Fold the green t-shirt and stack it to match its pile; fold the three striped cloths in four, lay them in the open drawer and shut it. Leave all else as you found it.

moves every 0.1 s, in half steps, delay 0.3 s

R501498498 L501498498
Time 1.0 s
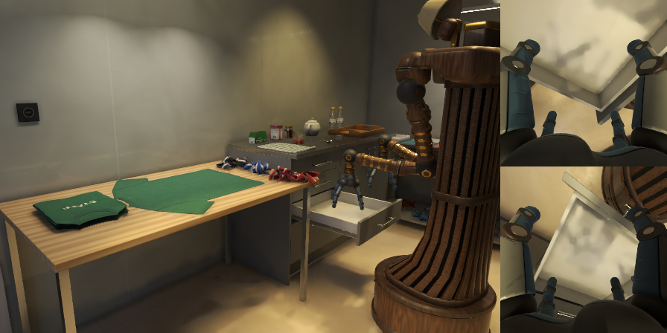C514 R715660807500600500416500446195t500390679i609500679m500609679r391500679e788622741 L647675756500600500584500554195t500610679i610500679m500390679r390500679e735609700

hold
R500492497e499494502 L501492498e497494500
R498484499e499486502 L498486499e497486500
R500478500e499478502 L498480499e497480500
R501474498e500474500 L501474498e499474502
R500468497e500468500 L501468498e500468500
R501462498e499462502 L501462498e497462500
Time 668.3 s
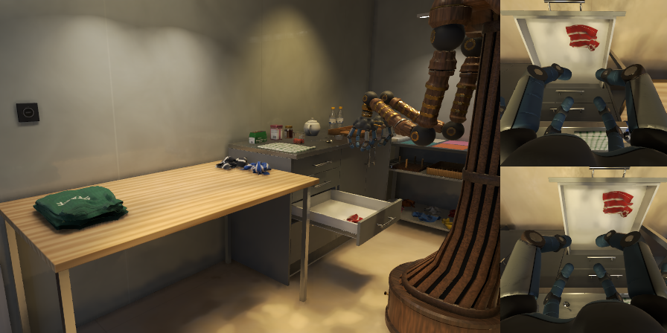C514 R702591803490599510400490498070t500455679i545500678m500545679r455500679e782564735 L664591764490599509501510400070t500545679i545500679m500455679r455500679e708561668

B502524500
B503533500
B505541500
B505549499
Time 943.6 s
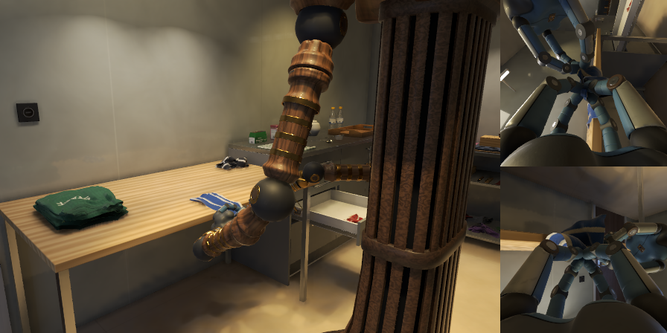C514 R504624589420556521444442441005t500487672i511498670m498511670r491499669e664574573 L491627581540489591570567477004t500513674i512498673m501489671r490505671e514571452

Rt500492507i515502508m502515508
hold
Rt500500503
Rt500504500
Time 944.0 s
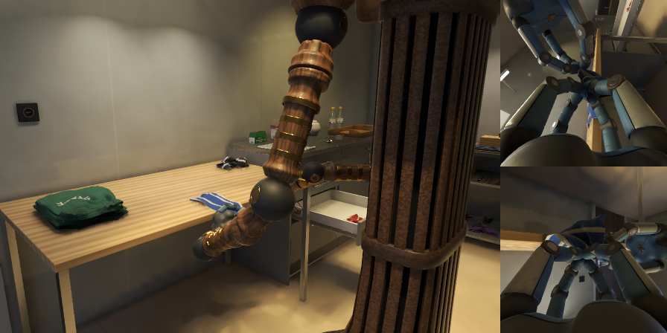C514 R504624589420556521444442441005t500487673i511498671m498511671r491499671e664574573 L491627581540489591570567477004t500513674i512498673m501489671r490505671e514571452

Rt500505500
Rt500506499
Rt500505500
Rt500505500
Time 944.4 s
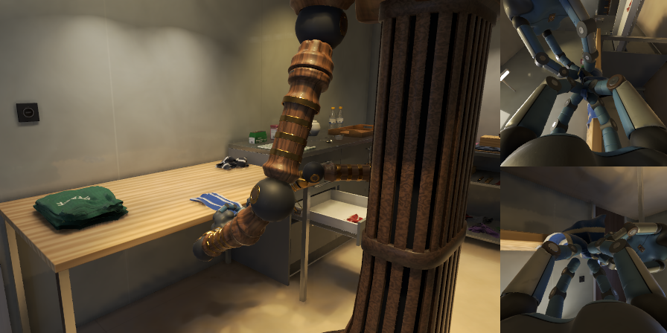C514 R504624589420556521444442441024t500482679i525500678m500525678r476500679e664574573 L491627581540489591570567477004t500513674i512498673m501489671r490505671e514571452

Rt500504500
Rt500504500
Rt500505500
hold
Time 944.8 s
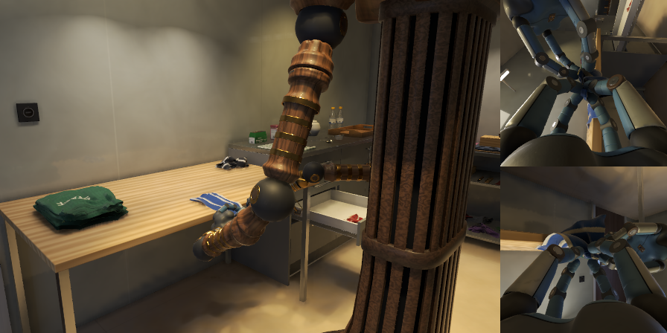C514 R504624589420556521444442441018t500488679i525500679m500525678r476500679e664574573 L491627581540489591570567477004t500513674i512498673m501489671r490505671e514571452

Rt500505500
Rt500507500i497500499m500497499r503500499
Rt500514491i479500489m500479489r521500489 Lt500480486i471502478m499526480r525496481
Rt500501500i498500500m500498500r503500500 Lt500489493i483502488m499515490r514496491
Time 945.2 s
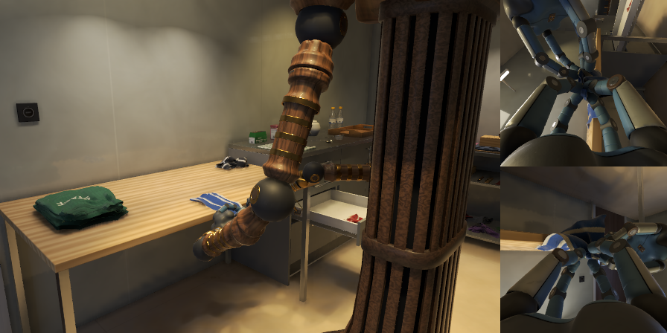C514 R504624589420556521444442441012t500494679i525500679m500525678r476500679e664574573 L491627581540489591570567477004t500513674i512498673m501489671r490505671e514571452

Rt500498502i500500502m500500502r501500502 Lt500504501i502502501m499496503r495496503
Rt500497502i503501504m500506503 Lt500512505i514502506m499485508r484496508
Ri499501502r502501502 Lt500513505i516502507m499483508r482496508
Ri496500501r504501501 Lt500511504i515502506m500486506r485497506
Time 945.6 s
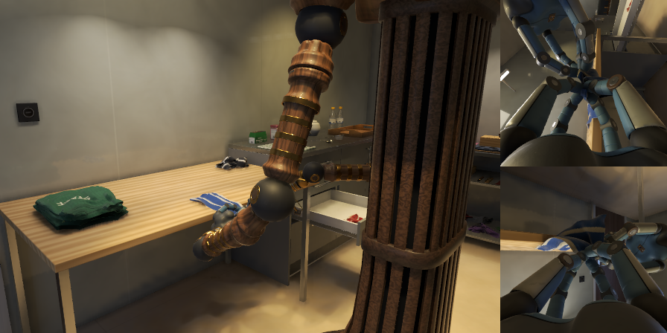C514 R504624589420556521444442441000t500500677i516499675m500519676r484499675e664574573 L491627581540488591570567477005t500514674i512498673m501489671r490505671e514571452

Ri495500500r505501500 Lt500503501i506501502m500495502r495499502
Ri494500500r507500499 Li501500500m500499500
Ri494500499r507500499 Lt500502499i502500499m500497499r498500499
Ri493500499r508500499
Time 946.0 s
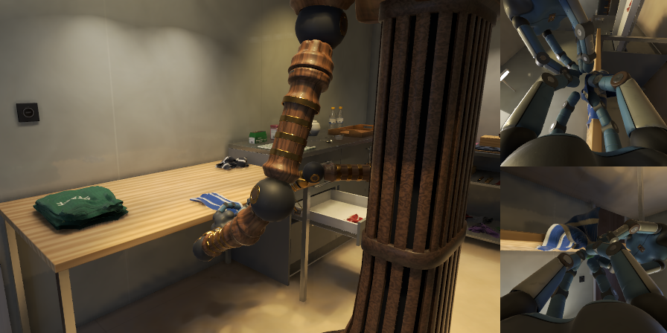C514 R504624589420556521444442441007t500497679i519500679m500524679r482500680e664574573 L491627581540488591570567477033t500527679i526500679m500474679r474501679e514571452

Ri492500499r509500498 Lr498500500
Rr510501498 Lm500499500
Ri490500498r509501497 Lt500504500i505500500m500496500r496500500
Rt500502497i491501495m500495498r511501494 Lr496500500
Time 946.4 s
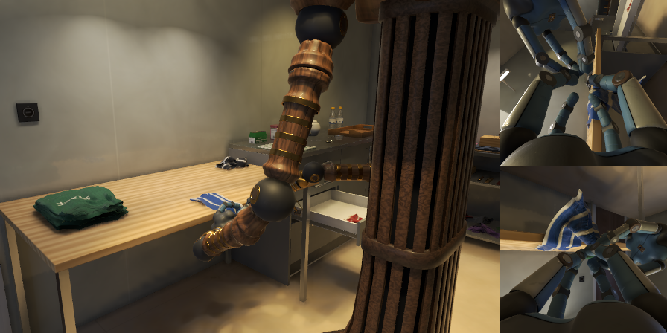C514 R504624589420556521444442441009t500497680i516500680m500525679r485499681e664574573 L491627581540488591570567477038t500529679i528500679m500471679r471500678e514571452

Rt500502497i491501494m500494498
hold
Rt500501498 Lt500504500i504500500m500496500r496500500
Rr509502495 Lt500504500m500495500r496500500
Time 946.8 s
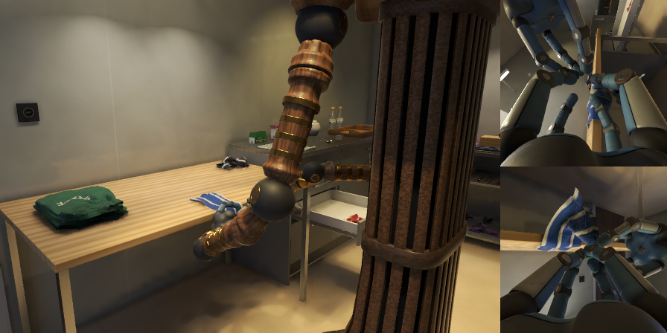C514 R504624589420556521444442441009t500495680i514499682m500524679r486499682e664574573 L491627581540488591570567477045t500532679i532500679m500468678r468500679e514571452

Ri492501496 Lm500496500
Lr498500500
Ri493501496r508502496 Lt500504500i504500500m500496500r496500500
Rt500501499
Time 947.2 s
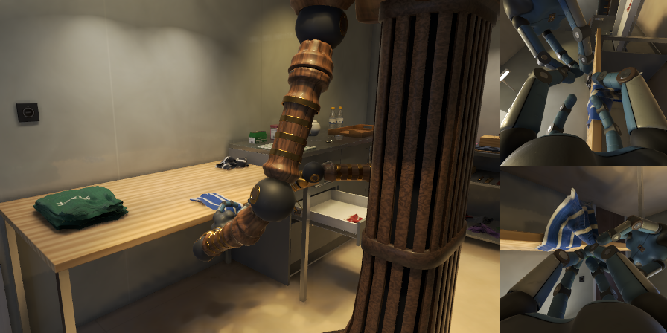C514 R504624589420556521444442441004t500495678i514500680m500519677r486499681e664574573 L491627581540488591570567477052t500536679i536500679m500464678r464500679e514571452

hold
Rt500496500i500502499m500504502r502502498
Rt500497500i496502499m500499502r504502498
Rt500498501
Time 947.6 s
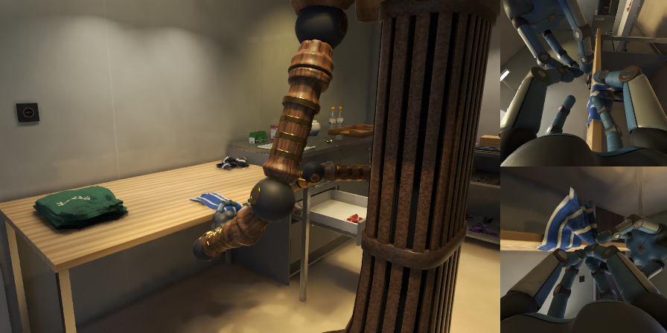C514 R504624589420556521444442441004t500495678i514500680m500519677r486500681e664574573 L491627581540488591570567477060t500540679i539500679m500460679r460500679e514571452

Rt500499501m500496501r505502499
Ri494501499m500495500
Rm500495500
Rm500494499
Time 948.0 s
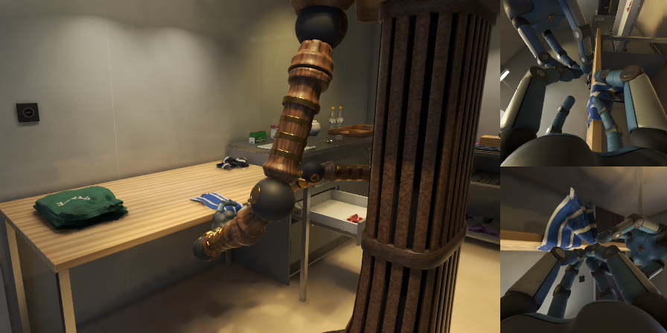C514 R504624589420556521444442441007t500493677i515501681m500520679r485501681e664574573 L491627581540488591570567477062t500541679i541500679m500459679r459500679e514571452

Ri495500498m500494500 L501498498i501500500r499500500
Rm500494500 L496500488
Rm500494500 L491502479t500501500i502500500m500499500
Rt500497500i495501497m500497498r504500497 L490502476i501500500r499500500
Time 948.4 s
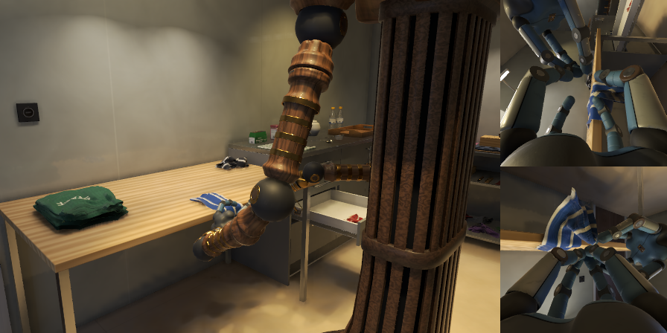C514 R504624589420556521444442441002t500493678i514501682m500514679r486501682e664574573 L491627581540488591570567477062t500541679i541500679m500459679r459500679e514571452

Rt500500499i491501495m500494496r508501495 L491500474t500502500i502500500m500498500r499500500
Rr508501495 L491500474
L489502475t500502500m500498500r498500500e491494489
Rt500500499 L489502475e490494490
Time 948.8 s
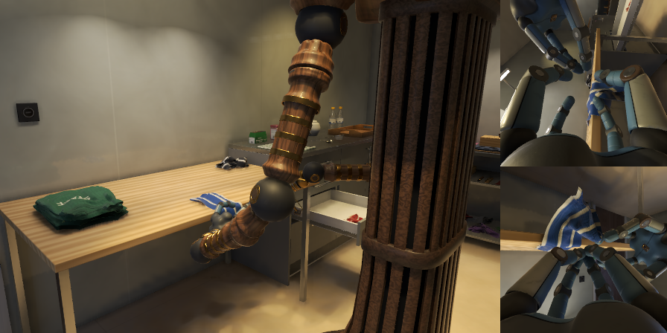C514 R504624589420556521444442441000t500492678i514501682m500511680r486501682e664574573 L489627577540489591570567477063t500542679i542500679m500458679r458500679e514571451

L491502474t500502500i501500500m500498500r498500500e494494491
L491502474
Ri493502496 L492500477
L495498487
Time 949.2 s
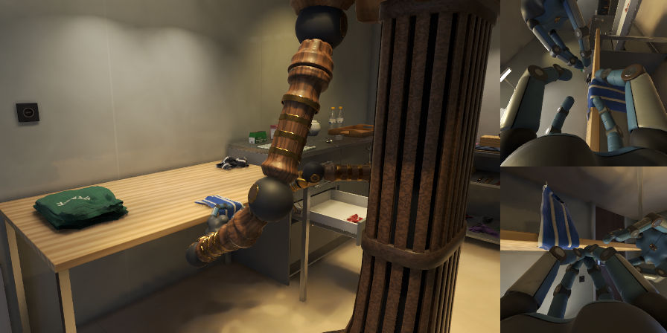C514 R504624589420556521444442441000t500492677i513500681m500510679r487500681e664574573 L487628572540489591570567477067t500543679i543500679m500457679r457500679e512569448

hold
hold
hold
hold
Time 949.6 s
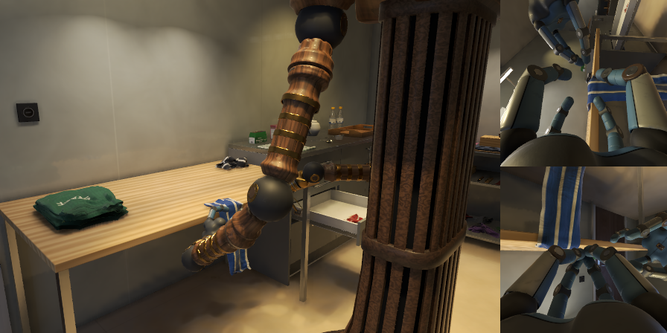C514 R504624589420556521444442441000t500492676i513500681m500510679r487500681e664574573 L485628567540488591570567477070t500545679i544500679m500455679r455500679e512569446

hold
hold
hold
hold
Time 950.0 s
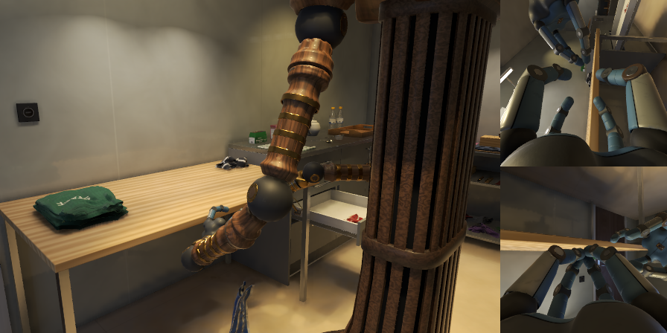C514 R504624589420556521444442441000t500492676i513500681m500510679r487500681e664574573 L485628567540488591570567477070t500545679i544500679m500455679r455500679e512569447

hold
Ri493502496
hold
hold
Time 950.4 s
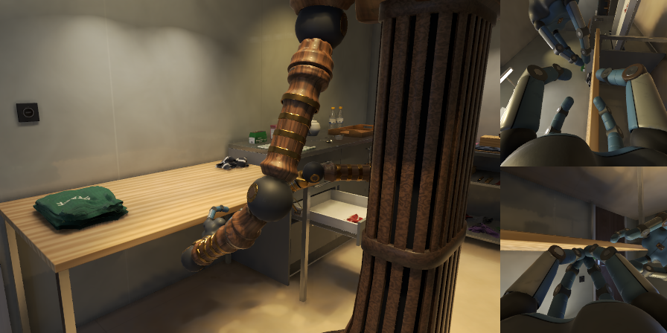C514 R504624589420556521444442441000t500492676i513500681m500510679r487500681e664574573 L485628567540488591570567477070t500545679i544500679m500455679r455500679e512569447

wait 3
Rt500499500
hold
Ri494502497
hold
Rr506502497
hold
hold
R511504505496504495500 L502502497490502507500
R519508511492508487500t500498500i496502497m500498498r504502497 L502504494478504517500
R522510513492508484500t500494501i502502498m500502499r499502498 L500504490474506519500e468466448
R521510515492508484500t500492501i506502499m500504500r495502499 L500504493474506519500e461462451
R521510515490510483500t500490502i508502500m500507501r492502500 L499504494474506519500
